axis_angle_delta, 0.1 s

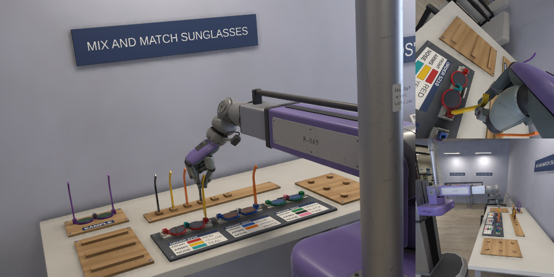R 668 153 127, 13 -5 -99, 22 98 -2, 0, tips 15 40 121, 17 53 120, 7 32 71, -7 29 64, -17 31 56. Base. Camera -443 560 534, 91 -36 -22, -39 -92 -10

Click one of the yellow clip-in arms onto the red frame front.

position: 0.0 0.0 -0.5; gripper: 0.0; thumb: 0.7 2.7 -1.5; index: 0.5 -2.4 -1.2; middle: 0.0 0.0 0.0; ring: 0.0 0.0 -0.1; little: 0.1 0.0 0.1
